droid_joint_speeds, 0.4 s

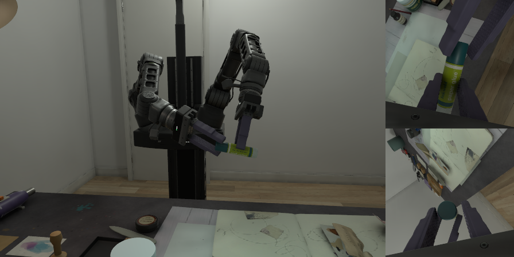R joints -41 67 -38 67 97 54 4, 676 232 178, 28 87 -41, -48 -24 -84, 42. L joints 7 25 -4 87 1 37 -98, 670 292 173, 50 -19 -85, -86 -21 -46, 28. Torso joints 479. Camera 1437 269 378, -97 -14 -19, -14 99 -2

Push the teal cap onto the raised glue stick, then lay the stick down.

[0.02, -0.39, -0.06, 0.46, -0.12, 0.16, -0.18, 0.49, -0.03, 0.62, -0.04, -0.85, -0.14, 0.32, -0.02, 1.00, 0.000]
